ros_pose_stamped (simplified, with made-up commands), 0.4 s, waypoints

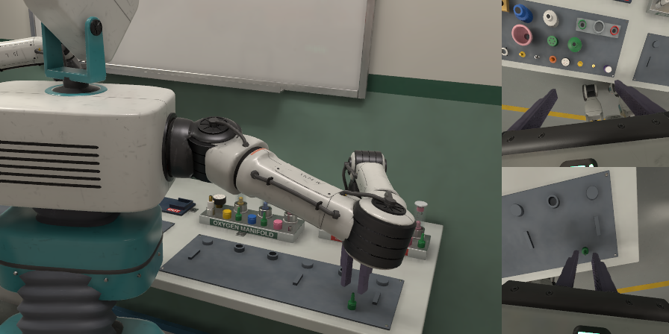R 187 -516 827, 0 0 -100, -61 -79 0, 29. L 366 142 1008, 0 0 -100, 0 -100 0, 128. Base. Camera -821 -373 1435, 94 8 -34, 9 -100 3
right_pose: {position: {x: 0.1873, y: -0.5157, z: 0.8267}, orientation: {x: -0.947, y: 0.322, z: -0.002, w: 0.000}}
right_gripper: {position: 0.0293}
left_pose: {position: {x: 0.3662, y: 0.1415, z: 1.0079}, orientation: {x: 1.000, y: 0.000, z: 0.000, w: 0.000}}
left_gripper: {position: 0.1280}
base: {forward: 0.0000, left: 0.0000, turn_left: 0.000}

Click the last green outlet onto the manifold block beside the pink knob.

right_pose: {position: {x: 0.1878, y: -0.5150, z: 0.7976}, orientation: {x: -0.947, y: 0.322, z: -0.001, w: 0.000}}
left_pose: {position: {x: 0.3662, y: 0.1415, z: 1.0078}, orientation: {x: 1.000, y: 0.000, z: 0.000, w: 0.000}}
base: {forward: -0.0001, left: 0.0000, turn_left: 0.000}
